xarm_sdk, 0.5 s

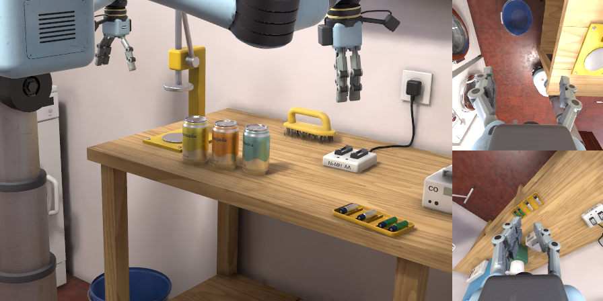R 390 -531 271, 9 -4 -100, 67 74 3, 23. L 614 356 172, 0 0 -100, 0 -100 0, 104. Camera -864 -1248 595, 74 60 -30, 63 -77 2
right.set_servo_cartesian([389.9, -530.8, 271.4, 178.4, 5.4, 137.7])
right.set_gripper_position(192)
left.set_servo_cartesian([614.3, 355.9, 171.7, -180.0, 0.0, 0.0])
left.set_gripper_position(850)

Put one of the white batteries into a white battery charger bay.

right.set_servo_cartesian([439.2, -569.9, 261.5, 180.4, 5.5, 158.2])
left.set_servo_cartesian([614.4, 356.3, 171.7, -180.0, 0.0, 0.0])
